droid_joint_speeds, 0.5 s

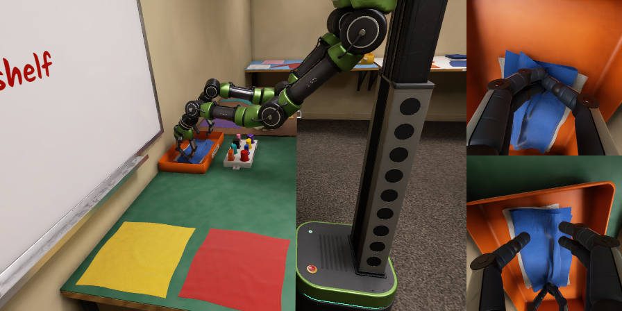R joints -11 34 70 -9 -64 -165, 726 -112 69, 0 0 -100, -100 4 0, 39, tips 0 -29 145, 12 28 147, -12 27 147. L joints -13 39 55 -14 -56 -159, 744 84 30, 0 0 -100, 100 7 0, 0, tips 0 5 144, 12 -7 145, -12 -7 145. Torso joints 599. Base. Camera 263 1164 614, 21 -86 -46, -98 -21 -6

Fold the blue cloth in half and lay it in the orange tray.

[0.00, 0.00, 0.00, 0.00, 0.00, 0.00, 0.68, 0.000, 0.000, 0.000, 0.000, 0.000, 0.000, 0.000, 0.000, 0.000, 0.00, 0.00, -0.01, 0.00, 0.02, 0.01, 1.00, 0.000, 0.004, 0.002, 0.000, -0.004, 0.002, 0.000, -0.002, 0.001, 0.000, 0.000, 0.000, 0.000]
